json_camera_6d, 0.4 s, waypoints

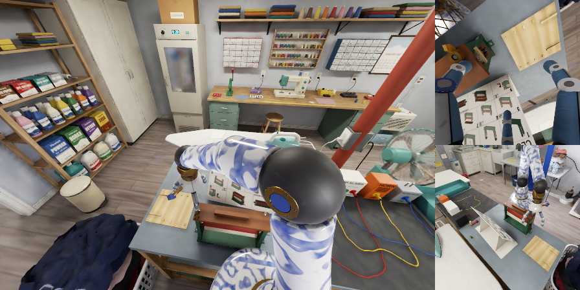R -109 208 631, -6 68 73, -36 -69 62, 136, tips 0 -75 147, 66 38 147, -66 38 147. Base. Camera 1625, 0 -77 -63
{"arm": {"position": [-0.109, 0.208, 0.631], "rotation": [-0.932, 0.225, -0.283, -0.357, -0.695, 0.625], "gripper": 0.136, "thumb": [0.000, -0.075, 0.147], "index": [0.066, 0.038, 0.147], "middle": [-0.066, 0.038, 0.147]}, "base": [0.000, 0.000, 0.000]}

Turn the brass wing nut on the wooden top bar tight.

{"arm": {"position": [-0.097, 0.230, 0.605], "rotation": [-0.929, 0.233, -0.288, -0.366, -0.694, 0.620], "gripper": 0.136, "thumb": [0.000, -0.075, 0.147], "index": [0.066, 0.038, 0.147], "middle": [-0.067, 0.038, 0.147]}, "base": [0.000, 0.000, 0.000]}
